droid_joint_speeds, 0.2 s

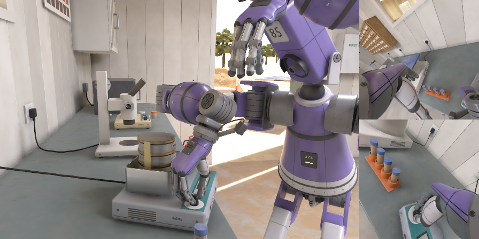R joints 130 46 -90 114 69 -93 91, 522 -159 83, -16 7 -99, 90 -41 -17, 11, tips 14 33 124, 22 58 126, 4 61 125, -12 53 121. L joints 157 8 -75 69 -97 103 -120, 533 -39 384, 0 0 -100, -100 0 0, 96, tips 15 12 123, 21 -106 124, 4 -106 125, -13 -107 122. Torso joints 344. Camera 1027 161 394, -79 -57 -20, -59 81 1

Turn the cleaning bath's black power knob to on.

[0.00, 0.00, 0.01, 0.00, 0.00, 0.01, -0.03, 0.65, 0.005, -0.052, 0.000, 0.000, 0.056, 0.000, 0.000, 0.059, -0.002, 0.000, 0.061, 0.000, 0.00, 0.00, 0.00, 0.00, 0.00, 0.00, 0.00, 0.00, 0.000, 0.000, 0.000, 0.000, 0.000, 0.000, 0.000, 0.000, 0.000, 0.000, 0.000, 0.000, 0.000]
